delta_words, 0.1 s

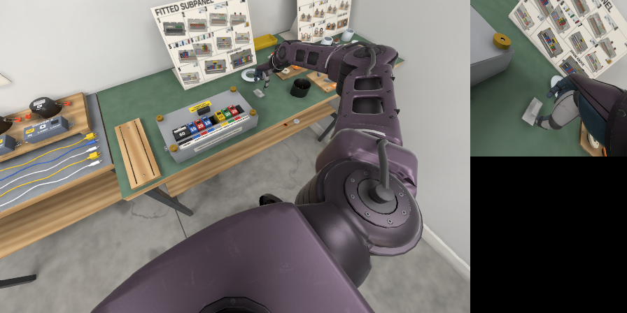R 113 469 613, 0 100 0, -60 0 80, 26, tips 12 12 104, 13 66 105, 6 37 62, -9 33 56, -18 33 50. Base. Camera 1374, 0 88 47, 100 0 0

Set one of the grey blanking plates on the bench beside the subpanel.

R down 10 near 1 open 1t499500500i500501500m500500499r500500500l500500499 B500500500
